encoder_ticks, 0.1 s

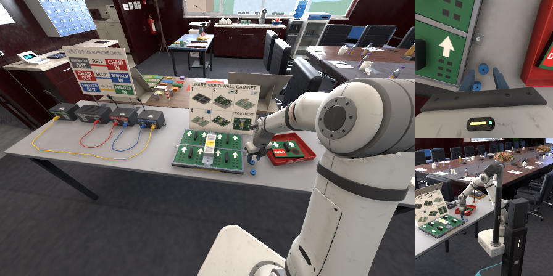R joints -30 24 114 -1 42 -20, 472 235 844, 1 0 -100, 77 -63 1, 42. Torso joints 395. Base. Camera -9 195 1428, 58 39 -71, 56 -83 0
1708,2317,3347,2041,2520,1818,42,395,0,0,2048

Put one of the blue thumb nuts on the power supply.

1708,2323,3349,2041,2512,1818,42,395,0,0,2048
